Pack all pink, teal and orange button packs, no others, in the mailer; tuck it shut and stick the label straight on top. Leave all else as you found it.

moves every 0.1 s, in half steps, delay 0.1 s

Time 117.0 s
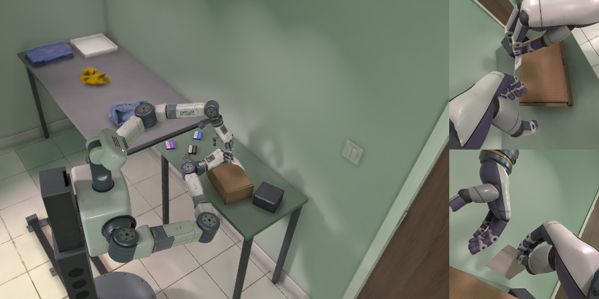C540 R535807610579547539542412521000t515541623i523552625m506551625r490543556l478542551e511809503 L524813636490598519419481555058t515490624i521417625m504417625r488416622l472414609e431775640

hold
hold
R490526498496496497500t501513495i499491496m499493496 L499500503
R481552494494494496500 L501500497
R479558490495494498500 L514504478
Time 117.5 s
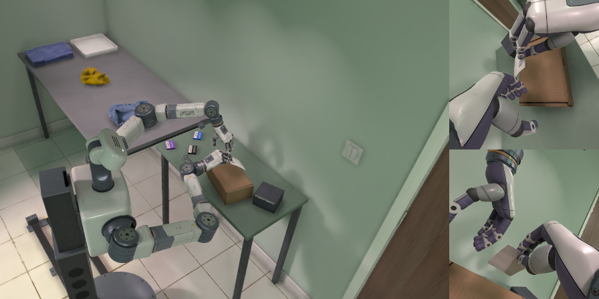C540 R534810609579547540541412523000t515541623i523552625m506551625r490543556l478542551e510810504 L524813635490598519419481555058t515490624i521417625m504417625r488416622l472414609e431775640

R484548490495496503500e499520489 L529510455
R485540492495498507500e499514494 L534514443
R485536492495500509500e498512496 L533514441
R483534493495500512500 L530518447
R486532494494500514500 L524524457
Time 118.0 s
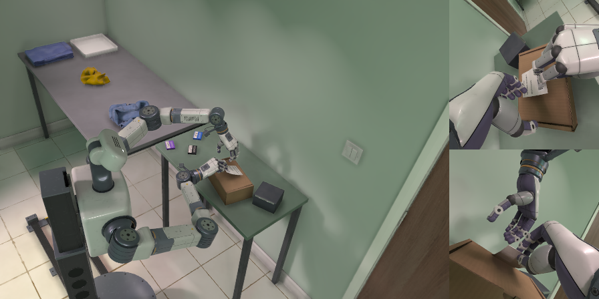C540 R529822607576552539544415528000t515541623i524551625m505552625r490543556l478542551e510816502 L532816623490598519419481555058t515490624i521417625m504417625r488416622l472414609e437776637

R491530495494500514500 L511536472
R494528496493500512500 L503546483e501514502
R495516498495500509500 L496550493e492514506
L496546497
L497538499
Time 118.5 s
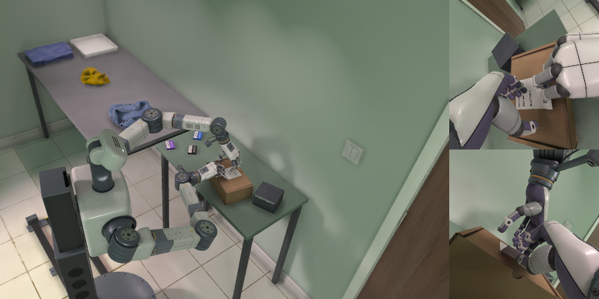C540 R527829606570561537553421532000t515541623i524551625m505552625r490543556l478542551e509819501 L533827618490598519418481555058t515490624i521417625m504417625r488416622l472414609e440779636

Rt501510496i498494497m500494497 L497528499
Rt500503499i499498499m500498499 L498520501
R498496501t500499500i500501500m500501500
R494494496t500497500i500503500m500504500 L501518506
R488494495t500496500i501505500m500506500 L504518507i501496501
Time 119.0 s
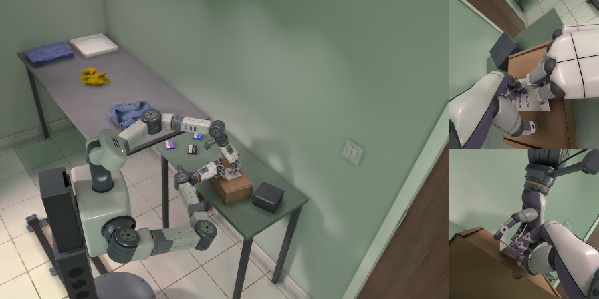C540 R527828606570561537553421532000t515538624i524552625m505552625r490543556l478542551e509819501 L534829617492598518418483555056t515490624i520419625m504417625r488416622l472414609e439781636

R483492493t500493499i500509500m500509500r500500503l500498504 L504518507
R480492492t499494499r500499504l500499503 L502518508i500493501
R481492494t499495499i500505501m501504500r500498507l501498506 Li499490501
R481494494l501500503 Li499488501
R484496495r500501503l500500503 Li498487500
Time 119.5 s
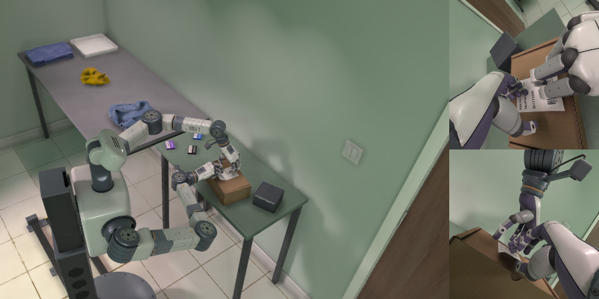C540 R523827604570561537553421532019t515527624i524561625m506562625r490541562l478540556e509819501 L534829617492598518419483556054t515490624i522424625m504417625r488416622l472414609e440781636

R487496495t500501500r500500502l500500502 Li498485500
R490496498t500502500r500500502 Li498484500
Rt500503500 Li498484500
Rl501500501 Li498483500
Rt500503499r500499501 Li498483500
